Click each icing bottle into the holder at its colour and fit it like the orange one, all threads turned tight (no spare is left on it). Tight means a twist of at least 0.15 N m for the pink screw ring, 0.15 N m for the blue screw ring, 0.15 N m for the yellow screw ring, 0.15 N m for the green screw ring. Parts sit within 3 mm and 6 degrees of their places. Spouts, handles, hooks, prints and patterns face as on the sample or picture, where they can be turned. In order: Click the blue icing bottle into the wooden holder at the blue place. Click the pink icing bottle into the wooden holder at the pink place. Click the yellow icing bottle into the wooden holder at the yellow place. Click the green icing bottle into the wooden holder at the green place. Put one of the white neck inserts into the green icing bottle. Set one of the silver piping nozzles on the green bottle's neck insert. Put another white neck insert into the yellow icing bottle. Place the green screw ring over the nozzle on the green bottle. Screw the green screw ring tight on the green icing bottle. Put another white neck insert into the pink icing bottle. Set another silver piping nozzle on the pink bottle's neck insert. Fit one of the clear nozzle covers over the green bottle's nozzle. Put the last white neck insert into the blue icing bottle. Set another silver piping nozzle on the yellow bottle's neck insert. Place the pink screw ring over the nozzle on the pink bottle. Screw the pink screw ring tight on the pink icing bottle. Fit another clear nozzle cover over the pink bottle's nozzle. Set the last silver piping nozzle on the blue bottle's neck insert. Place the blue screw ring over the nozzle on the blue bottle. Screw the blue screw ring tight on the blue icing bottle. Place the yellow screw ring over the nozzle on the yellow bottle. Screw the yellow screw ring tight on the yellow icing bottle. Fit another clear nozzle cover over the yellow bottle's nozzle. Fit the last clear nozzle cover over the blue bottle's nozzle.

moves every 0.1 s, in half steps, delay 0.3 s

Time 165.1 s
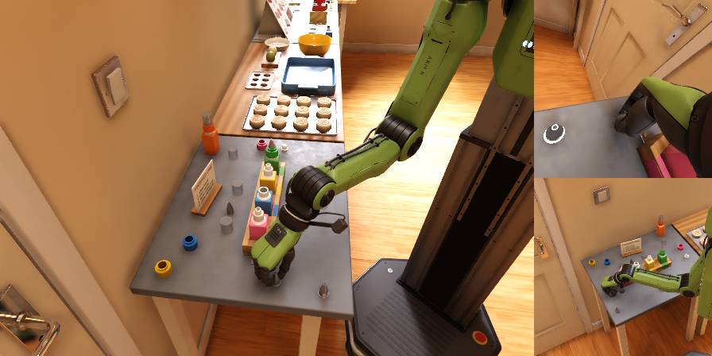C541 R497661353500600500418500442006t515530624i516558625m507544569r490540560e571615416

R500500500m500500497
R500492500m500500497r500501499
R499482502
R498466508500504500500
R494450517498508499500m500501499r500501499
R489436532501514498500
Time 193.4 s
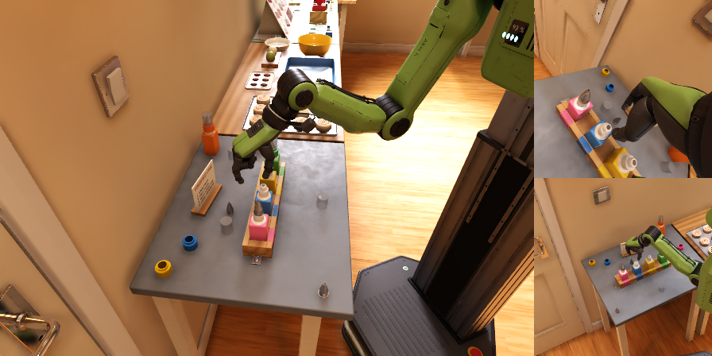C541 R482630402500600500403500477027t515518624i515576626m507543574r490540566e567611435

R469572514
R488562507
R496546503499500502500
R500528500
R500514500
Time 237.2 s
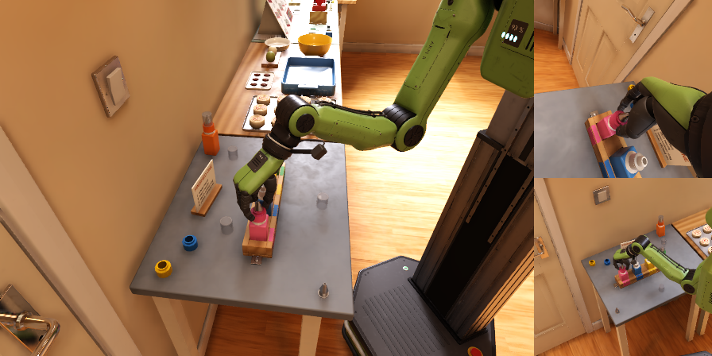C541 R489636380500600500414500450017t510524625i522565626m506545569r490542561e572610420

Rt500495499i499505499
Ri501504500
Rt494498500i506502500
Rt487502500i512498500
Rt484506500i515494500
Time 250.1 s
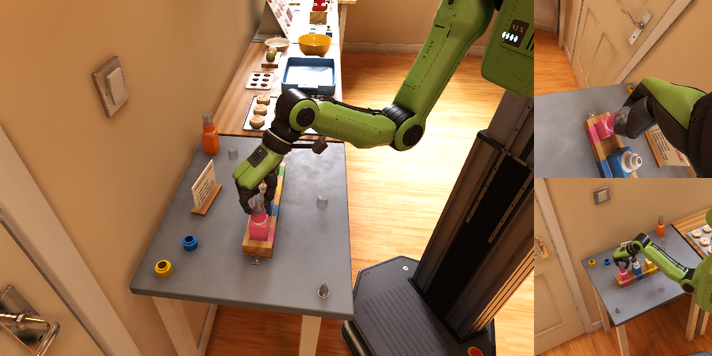C541 R489633380499600500414499450014t515526624i515565626m507545562r490543555e572610419

R500524500501500498500
R500526500
R500530500
R500532500
R502532501
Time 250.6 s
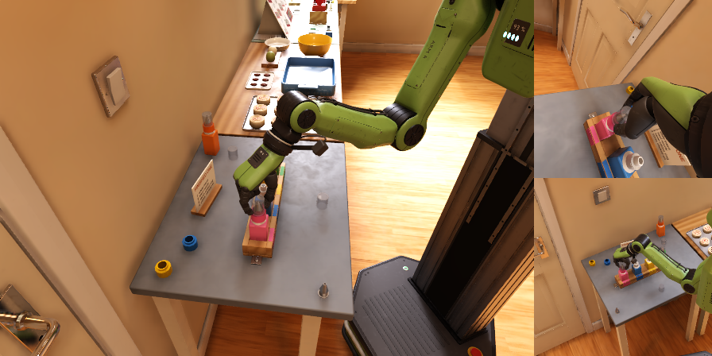C541 R489633380499600499414499450014t515526624i515564625m507545562r490543555e572610420

R502534501
hold
hold
R502518501t501511498i502490498
R502508501t499500500i500499500
R500506500t500498500i500501500
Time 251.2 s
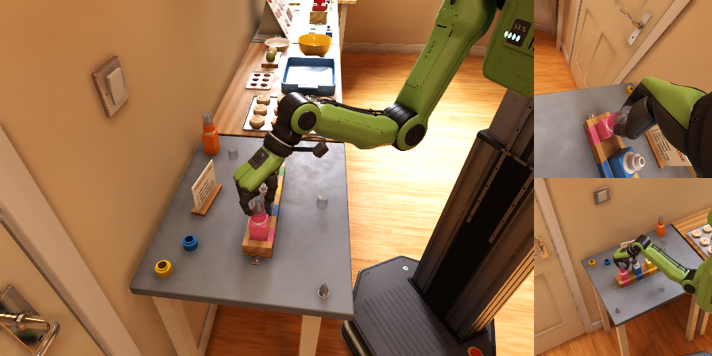C541 R488634380498600499414498450015t515525624i515563625m507546561r490543555e572610420

R503504499t500497500i500502500
R503496499t500497500i500504500
R503486499t500493500i500510500m500500502r500499503
R501468498t500496500m500498507r500498506
R500452500500498500500m500498507r500498507
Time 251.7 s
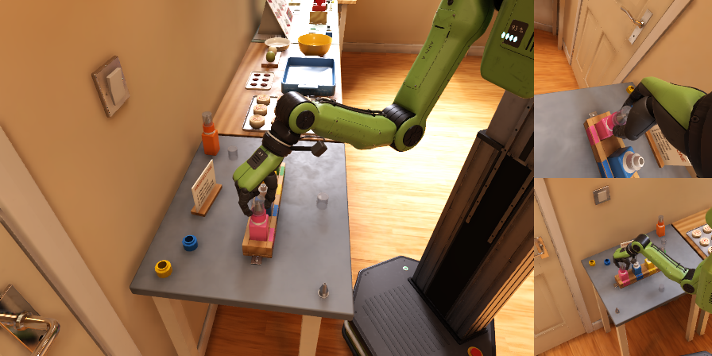C541 R489634380500600500414500450019t515522624i515566626m507546562r490543555e572610420

R500446500m500499507r500499506
R500448500m500500505r500499504
R500460500r500500503
R500476500r500500502
R501490498m500500501
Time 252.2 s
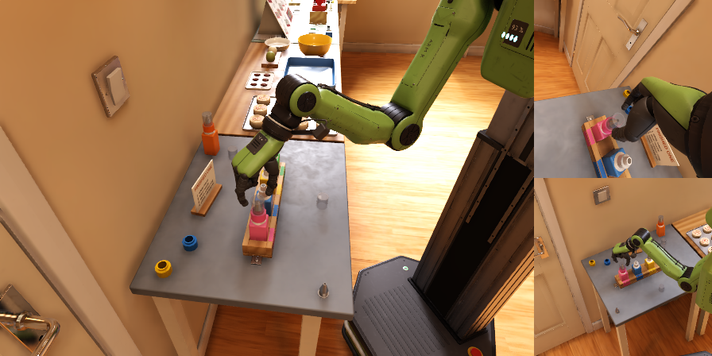C541 R489624380500600500414500449027t515517624i515576625m507544571r490541564e569609418

hold
hold
hold
B500500504
B500500515
B500500531
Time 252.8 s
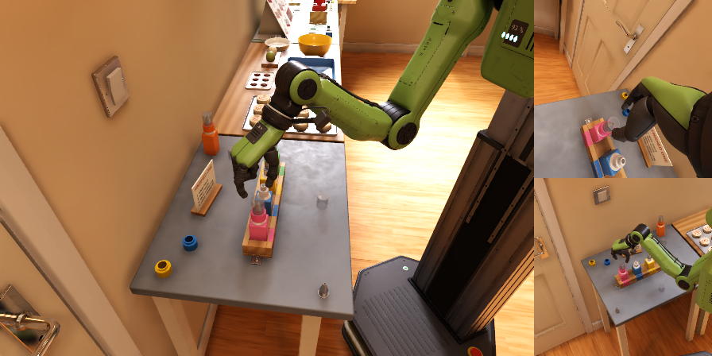C541 R489619380500600500414500449027t515517624i515576625m507544574r490540566e567607417

R501500498500498500500 B500500546
B500500558
R499500497 B500500566
R501500498 B500500570
B500500570
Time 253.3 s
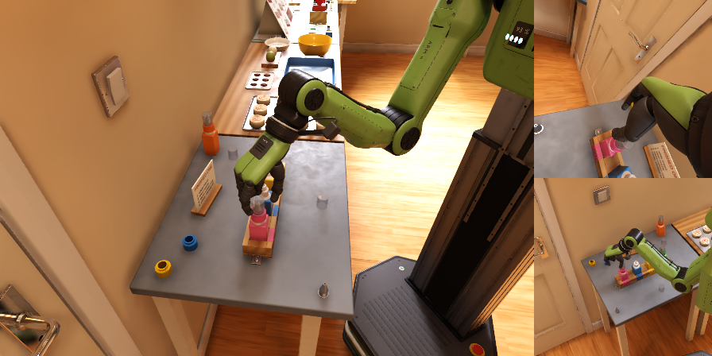C541 R492619365500600500420500440027t515517624i515576625m507544574r490540566e566607411

B500500566
R500500500 B500500557
B500500545
R499500502 B500500532
R499500502500500500500 B500500516
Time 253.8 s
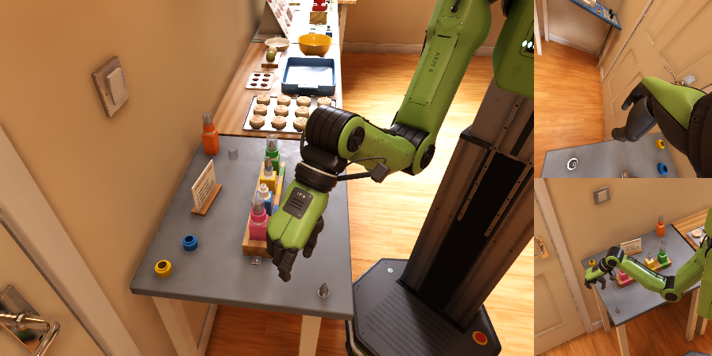C541 R509619328500600500440500420027t515517624i515576625m507544574r490540566e568607391

R498500504
hold
hold
hold
hold
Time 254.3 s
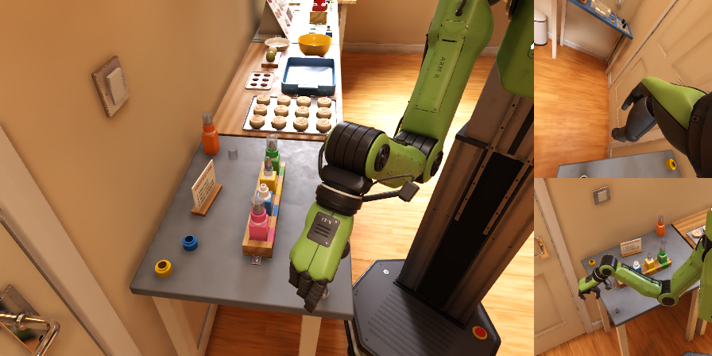C541 R514619321500600500445500417027t515517624i515576625m507544574r490540566e569607388

R502504505500500500500
R503512512500502500500
R508524524500504500500
R513538537500506500500
R518550551500510500500
R521560559500512500500
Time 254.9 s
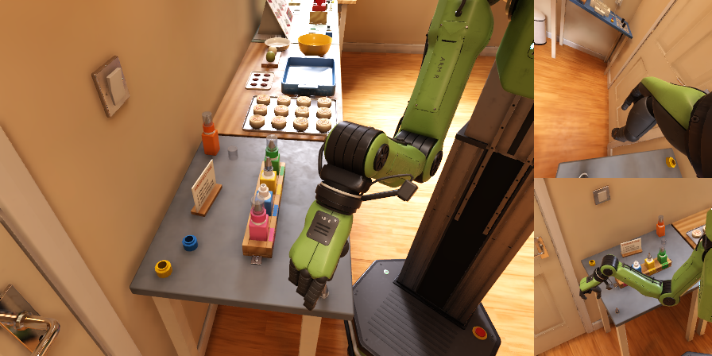C541 R514620322500600500444500417027t515517624i515576625m507544574r490540566e569608389

R523566562500512500500
R521568563500512500500
R520566556500510500500
R516562545502506501500
R510552529502504501500
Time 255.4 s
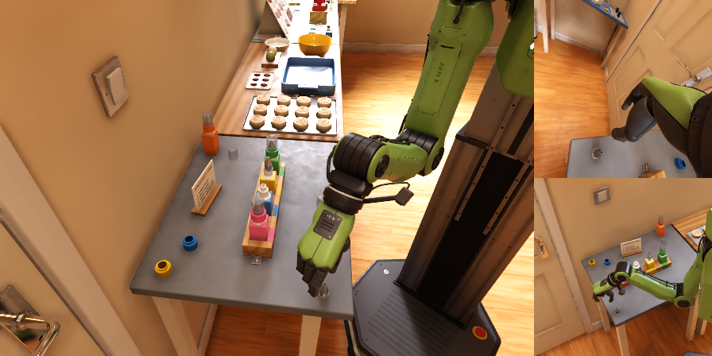C541 R519634336500600500437500422027t515517624i515576625m507544574r490540566e579615404

R504540515
R500524504500502500500
R500510500
R500504500
hold
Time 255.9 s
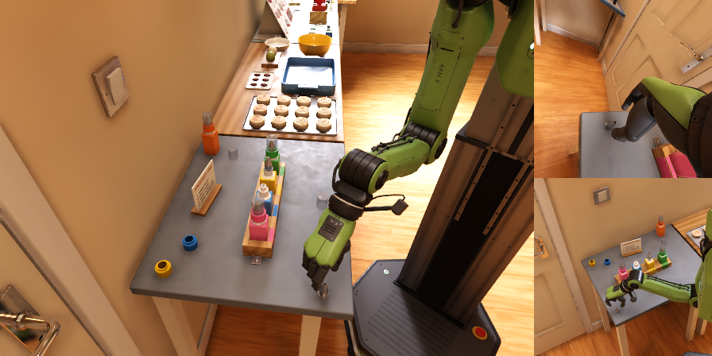C541 R523649346500600500433500426027t515517624i515576625m507544574r490540566e586618417

hold
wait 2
R500508500t500505500i500495500
R501520498
R503532499t500505500i500495500
R503538499t500504500i500495500
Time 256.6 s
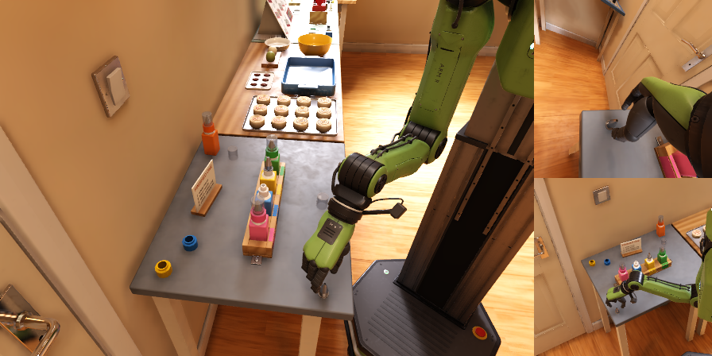C541 R522650346500600500432500427027t515517624i515576625m507544574r490540566e586618417

R500534500t500504500i500495500
R500526500t500504500i500494500
R500516500t499504500i500494500
R500508500t499504500i500494500
R500504500t500505500i501494500
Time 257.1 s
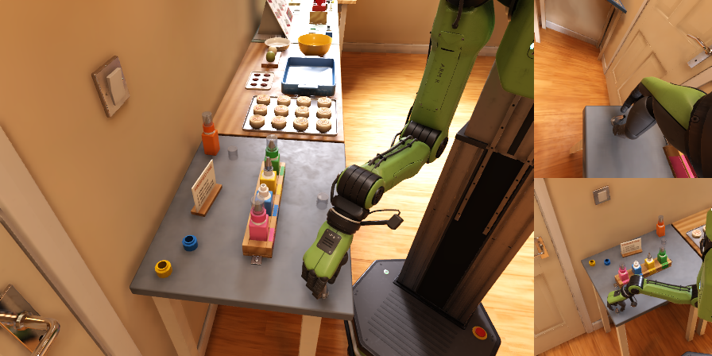C541 R523658346500600500432500427016t515524624i515568626m507544574r490540566e587618418

Rt500505500i501494500
Rt500501499i500498499
Rt501506498i501493497m500500499r500500499
Rt501512496i502488495m500500497r500500497
Rt501515496i502486495
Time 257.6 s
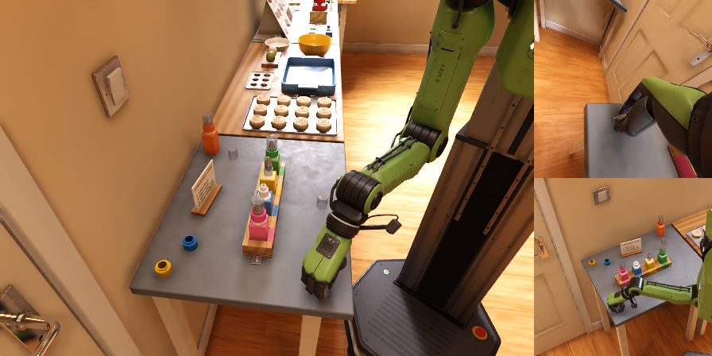C541 R523661346500600500432500427007t515530625i516560626m507544574r490540566e588618418

Rm500500497r500500497
Rm500500497r500500497
Rm500500497r500500497
Rt502511497i502489497m500500497r500500497
R500498500t502505499i501495499m500500497r500501497
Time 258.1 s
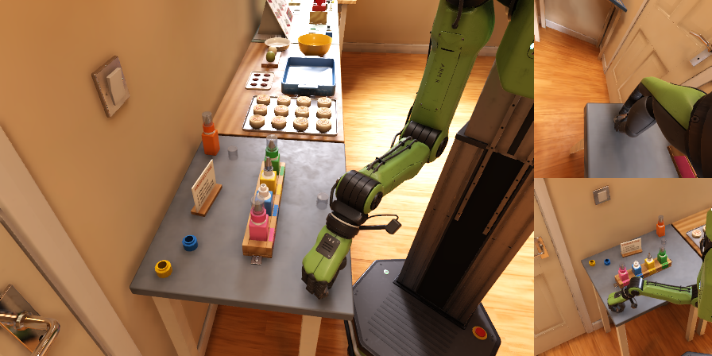C541 R523661346500600500432500427006t515531624i516558625m507544570r490541562e588618418

R500490500m500500497
R499476502t501506499
R496456509500504500500r500501499
R488440521501510498500
R474430541502520496500
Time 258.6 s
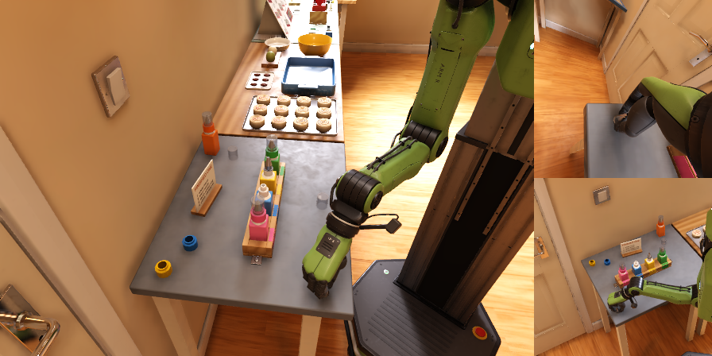C541 R523660346500600500432500427007t516530624i516559626m507544566r490541558e588618418

R464428556502530496500t500507498i501493498
R459434567501534498500t500508498m500501499
R460442569501536498500t500509497i501491497
R461448568503538499500t501511497i502489496m500501498r500501499
R461452563502538501500t501512497i502488496
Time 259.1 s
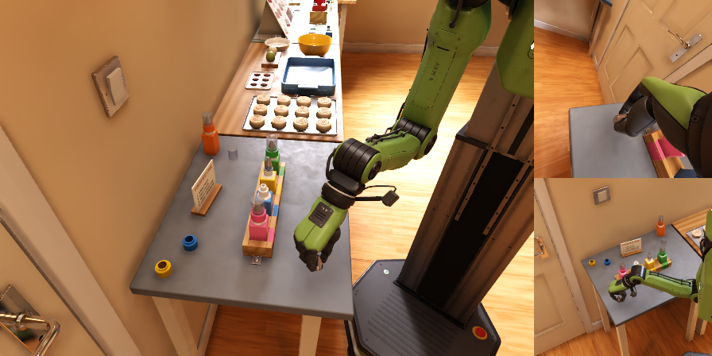C541 R518644354502600500422502437007t516530624i516559626m507544565r490542557e581618423

R462458561502536501500t502513496i502487495
R463462562502536501500t501512497i501489496
R465464559502536501500t501507498i500494498
R466468557501536503500t501505499i500495499m500499501
R467472555501538503500r500499501
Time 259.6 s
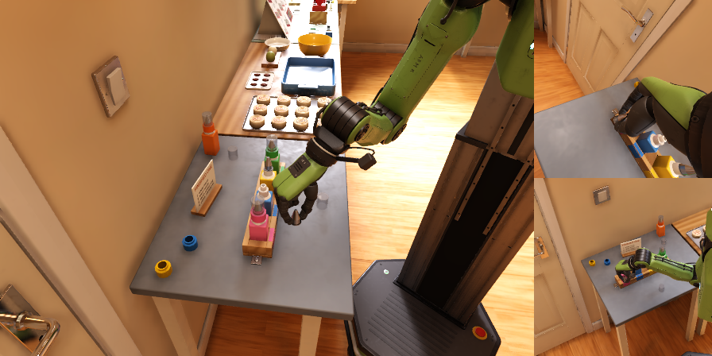C541 R506629373502600500405502470006t515531624i516558625m507545563r490543556e564613437

R469476556501538503500i501494498
R469480554503536504500m499500501
R470488552503536504500
R471504551501536503500
R474520545499532502500
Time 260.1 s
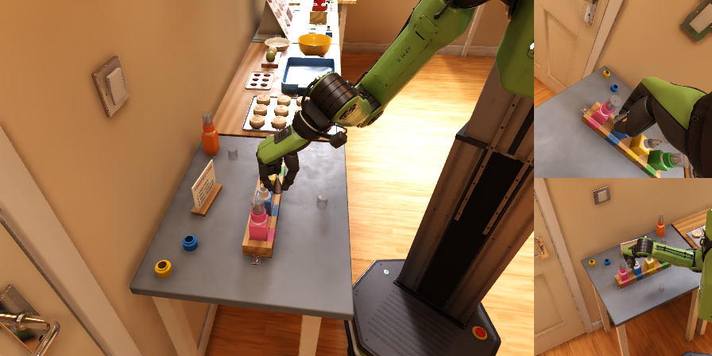C541 R498622388500600501400500505007t515530624i516559626m507544564r490542557e553607446

R483534532498522499500
R492540516499510497500
R497530505
R499516502
hold
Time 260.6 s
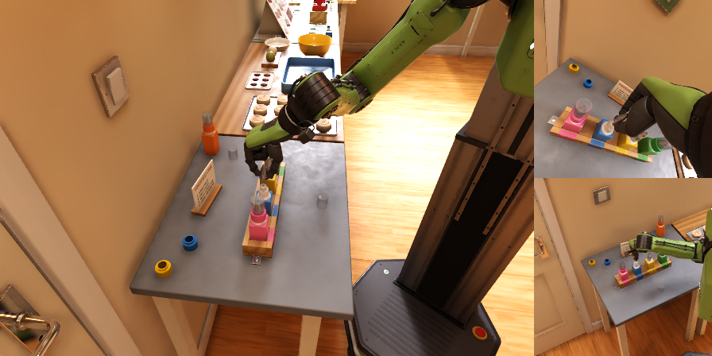C541 R492625399499600501405499530007t515530624i516559625m506545565r490542557e551603452

R500500500500500500500
hold
R501500498
hold
hold
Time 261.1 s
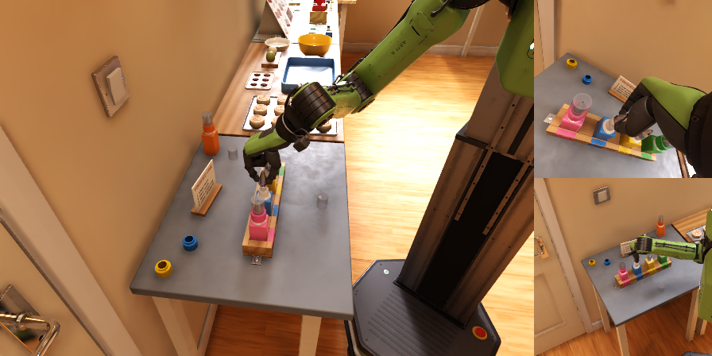C541 R491629399500600500405500531007t515530624i516559625m506545565r490542557e552604452

hold
R501502498
R502506496500496500500
R502510496500494500500
R501510498
R500510500500496500500
R500510500
R500510500500496500500
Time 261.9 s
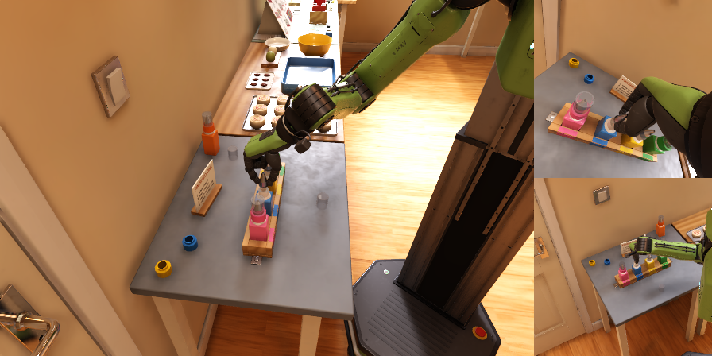C541 R491631399500600500404500529007t515530624i516559625m506545565r490542557e553604453

R500512500500496500500
R502510501
hold
hold
hold
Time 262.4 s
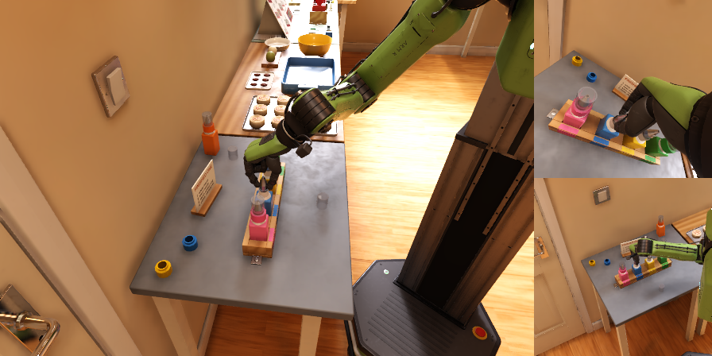C541 R491634399500600500403500526007t515530624i516559625m506545565r490542557e554605454

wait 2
Rt500504499i500497499
Rt500501500i500499500
R498498499t500499500i500501500
Rt500497500i500503500
R500490500500502500500t500496500i499504500
R502478501500506500500t500493500i499509500m500500502r500499502
R501458498500512500500t500487500i499516500m500499505r500499505
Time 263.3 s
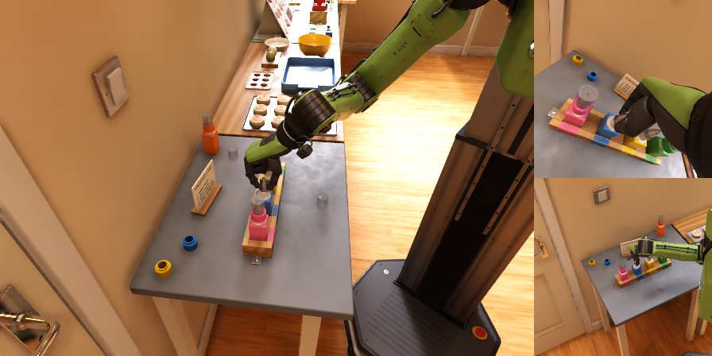C541 R492634399500600500403500526008t515529625i516560626m506545565r490542557e554605454

R495450497500516500500t500484500i500519500m500500504r500499505
R475466488t500489500m500501504r500499505
R452496479501498498500m500500505r500499504
R431522469501488498500
R416538462501484498500m500499503
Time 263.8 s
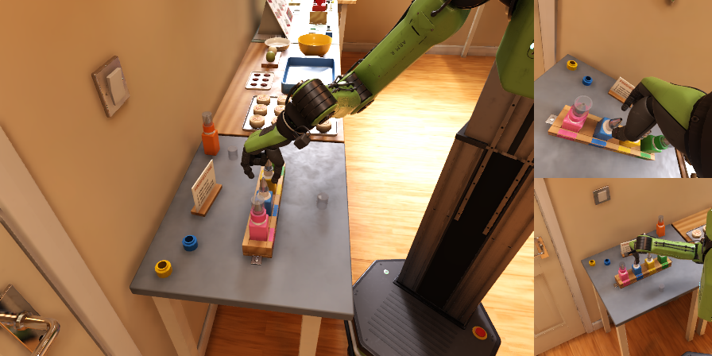C541 R490625398500600500406500534035t515513625i515580626m506544569r490541562e549603449

R413546460501480498500r500500501
R413550460500478500500
R412552462499478502500
R415554464499480502500
R421556466498480504500
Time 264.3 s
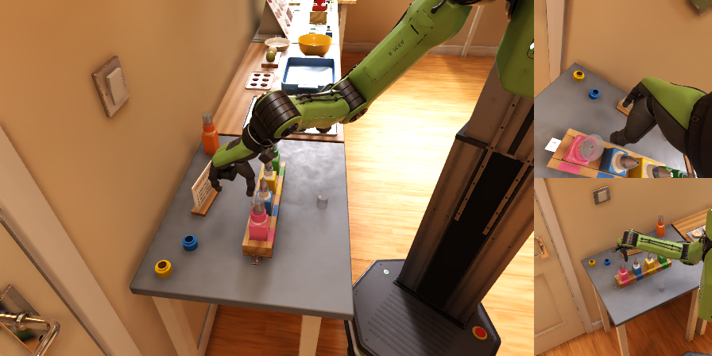C541 R470633389503600501402502522039t515510625i515584626m506543574r490540566e542603435

R430554471497480505500
R452548479497484505500
R472540489498490504500
R488528497499494502500
R496514500
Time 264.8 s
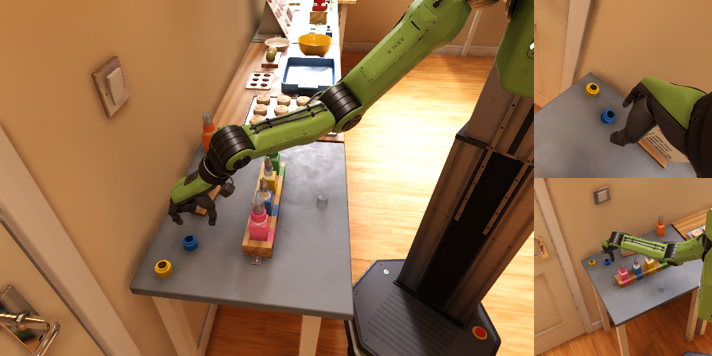C541 R450648380501600501400501504039t515510625i515584626m506543574r490540566e535598420

hold
hold
R502500501
hold
hold
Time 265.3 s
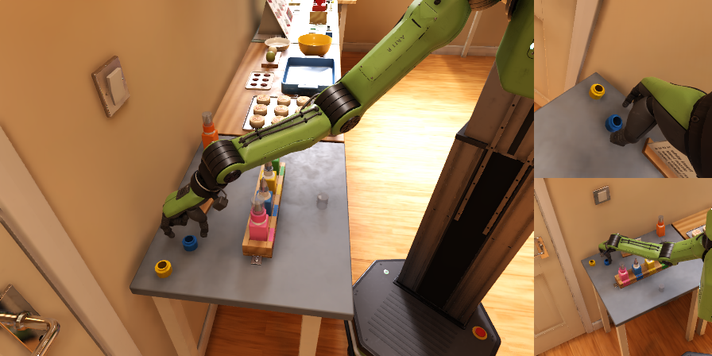C541 R447653379500600500400500500039t515510625i515584626m506543574r490540566e534597418

hold
R500506500t500504500i500495500
R500514500499498502500
R500522500499496502500t500504500i500495500
R502526501500496500500t500503500i500495500
R500522500t500503500i500495500
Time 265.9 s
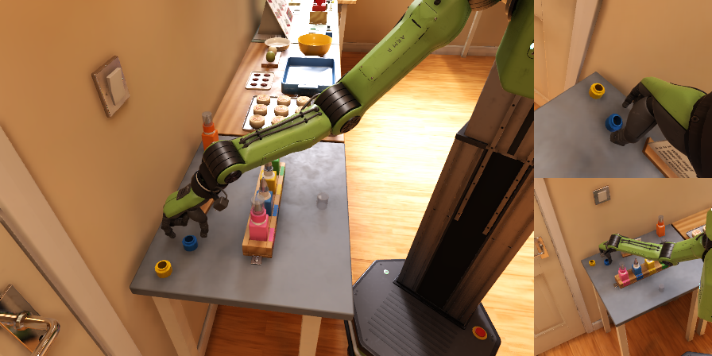C541 R447654379500600500400500499034t515512625i515580626m506543574r490540566e535597419

R500518500500498500500t500504500i500495500
R500510500t500504500i500494500
R500506500t500505500i500494500
R500502500t500505500i500494500
Rt500505500i500494500
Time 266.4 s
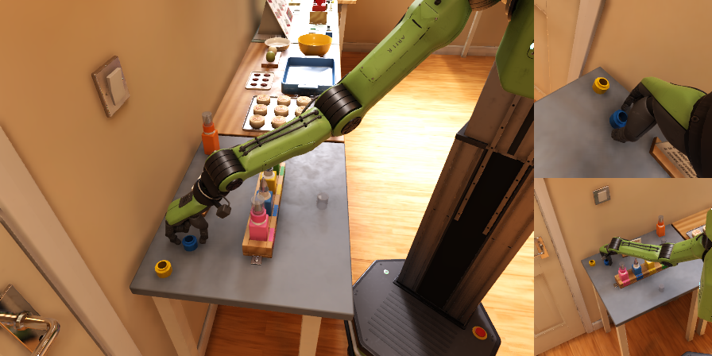C541 R447660379500600500400500497025t515518625i515572626m506543574r490540566e535597417

Rt500505500i500494500
Rt500505499i500495499
Rt501511497i501489496m500500497r500500497
Rt501517495i502483494
Rt502518496m500500497r500500497
Ri503483495m500500497r500500497
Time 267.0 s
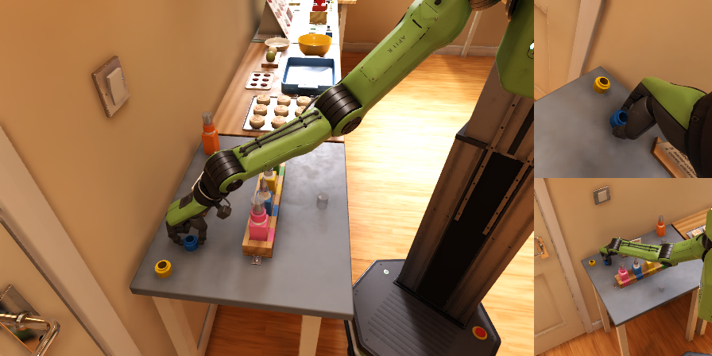C541 R447660379500600500400500497018t515522625i515567626m506543574r490540566e535597417

Rm500500497r500500497
Rt501518496m500500497r500500497
R500498500m500500497r500500497
R500488500
R504476500500502500500m500500497r500501498
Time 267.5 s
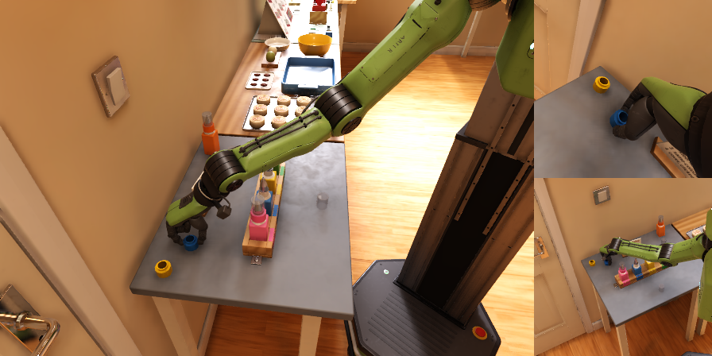C541 R447660379500600500400500497017t515522624i515566625m506544569r490540561e535597417

R517460506501508498500
R535446515502512496500
R553436523504516497500m500501498r500501499
R568432530503518499500
R577430535502518501500
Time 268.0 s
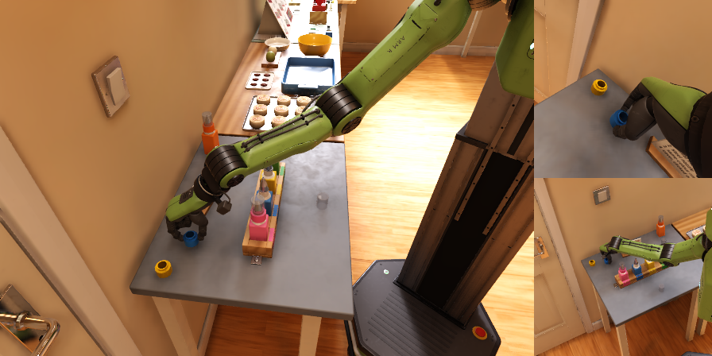C541 R450653380500600500400500501017t515523624i515566625m506544565r490541557e537599422

R581432535502520501500t502518496r499501499
R583434535500520500500
R583436535502520501500
R586438537502520501500
R585446536501518503500
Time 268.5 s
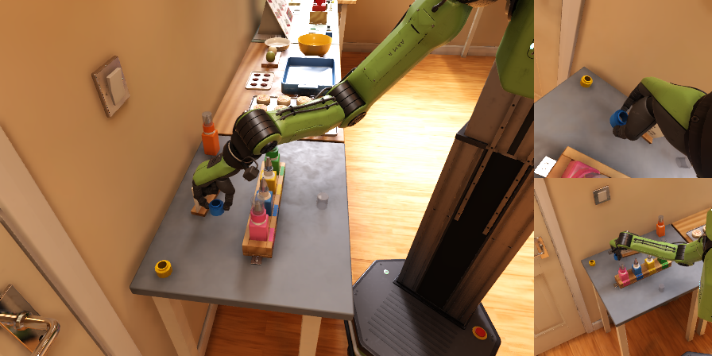C541 R467637388500600501401500516018t515523624i515566625m506545563r490542556e543603436

R569472531499514502500
R551500523498508499500
R526528510499502497500
R507542503500498496500
R500536500
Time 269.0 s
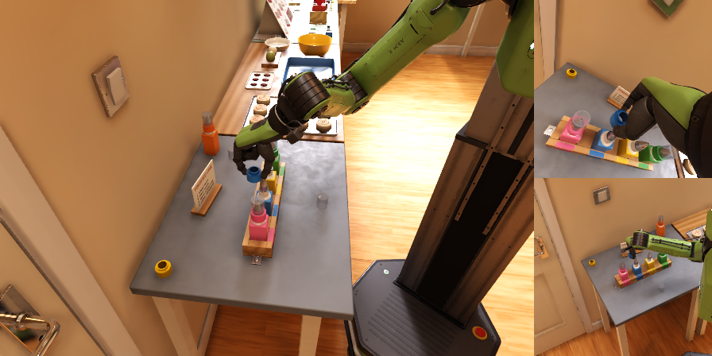C541 R489623399497600500405497532018t515523624i515566625m506545563r489543556e549603451

R499518497499498497500
R501506498
hold
hold
hold
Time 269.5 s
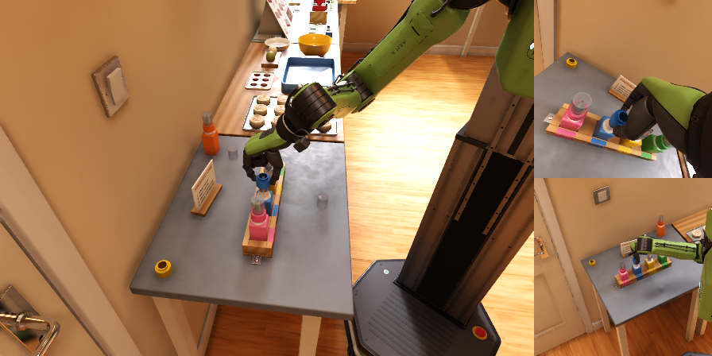C541 R491630400500600500405500531018t515523624i515566625m506545563r489543556e552604453

hold
R500502500500498500500
R501506498
R501508498500496500500
R500510500500496500500
R500510500500496500500
R500510500
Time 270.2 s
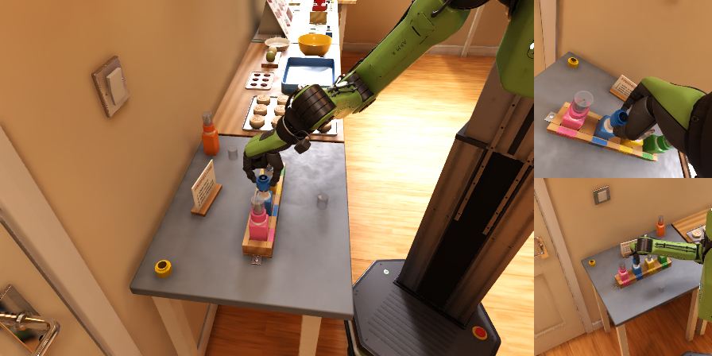C541 R492631399500600500404500529018t515523624i515566625m506545563r489543556e553604453

R502510501500496500500
R500510500
R500510500500496500500
R500510500
R500508500500498500500
